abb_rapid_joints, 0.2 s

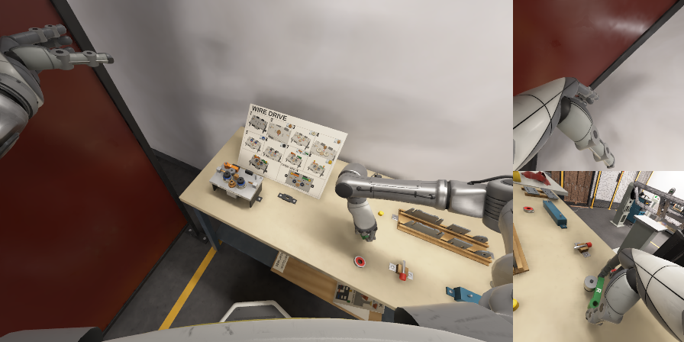R joints 40 59 -76 102 80 -96 -125, 414 -418 51, 3 -26 -96, -100 -7 -2, 41, tips 12 12 134, 17 90 135, 7 47 69, -11 45 62. L joints 24 72 12 144 -147 76 -41, 552 289 635, 83 -56 -10, -56 -82 -7, 104, tips 9 10 133, 25 -112 135, 6 -113 135, -11 -113 131. Torso joints 890. Base. Camera 131 -4 782, 62 -3 -78, -5 -100 0
T_ROB_R: MoveAbsJ [40.0,58.7,-76.1,102.2,79.5,-96.3,-125.2], vmax, fine, tool0;
T_ROB_R: g_MoveTo 40.8;
T_ROB_R: Set_thumb [12.2,11.7,134.0];
T_ROB_R: Set_index [16.6,90.1,135.4];
T_ROB_R: Set_middle [7.2,47.3,69.1];
T_ROB_R: Set_ring [-10.6,44.7,61.6];
T_ROB_L: MoveAbsJ [24.0,72.3,12.0,144.0,-147.3,76.3,-40.9], vmax, fine, tool0;
T_ROB_L: g_MoveTo 103.7;
T_ROB_L: Set_thumb [8.8,9.9,133.1];
T_ROB_L: Set_index [24.9,-112.5,134.8];
T_ROB_L: Set_middle [6.5,-112.5,135.3];
T_ROB_L: Set_ring [-11.4,-113.3,131.3];
Set_torso [889.5];
Set_base [0.0,0.0,0.0];

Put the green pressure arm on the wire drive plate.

T_ROB_R: MoveAbsJ [41.3,60.0,-71.7,104.2,87.3,-97.7,-116.3], vmax, fine, tool0;
T_ROB_R: g_MoveTo 26.0;
T_ROB_R: Set_thumb [12.2,29.7,132.0];
T_ROB_R: Set_index [17.7,72.5,133.4];
T_ROB_R: Set_middle [7.2,48.0,68.1];
T_ROB_R: Set_ring [-10.6,45.5,60.3];
T_ROB_L: MoveAbsJ [24.0,72.4,12.0,144.0,-147.3,76.3,-40.9], vmax, fine, tool0;
Set_base [0.0,0.1,0.0];
